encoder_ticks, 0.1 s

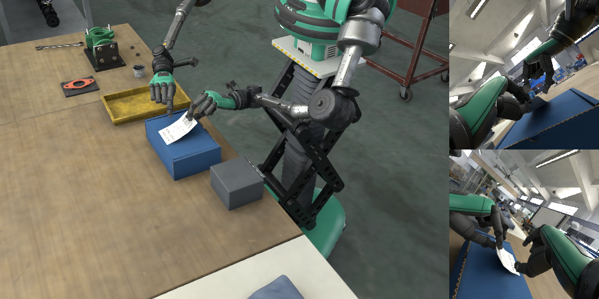R joints 63 43 -91 86 -3 23 67, 511 -4 140, 23 60 -77, 29 71 64, 24, tips 15 20 125, 15 75 125, 6 44 74, -10 40 66, -21 39 60. L joints 41 30 -97 104 123 88 -73, 454 28 123, 85 2 -53, -53 -3 -85, 0, tips 16 -41 123, 25 -50 125, 7 -51 125, -10 -42 56, -22 -42 51. Torso joints 384. Base. Camera 884 1063 893, -36 -69 -63, -89 46 0
2765,2541,1016,3026,2015,2304,2813,24,15,20,125,15,75,125,6,44,74,-10,40,66,-21,39,60,2520,2388,946,3232,3450,3053,1219,0,16,-41,123,25,-50,125,7,-51,125,-10,-42,56,-22,-42,51,384,0,0,2048

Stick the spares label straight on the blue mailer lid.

2748,2491,1023,3012,2013,2266,2800,25,14,19,124,15,75,125,6,44,74,-10,40,66,-21,39,60,2504,2380,940,3210,3435,3056,1234,0,17,-56,117,21,-40,121,6,-43,120,-10,-41,57,-22,-42,50,384,0,0,2048
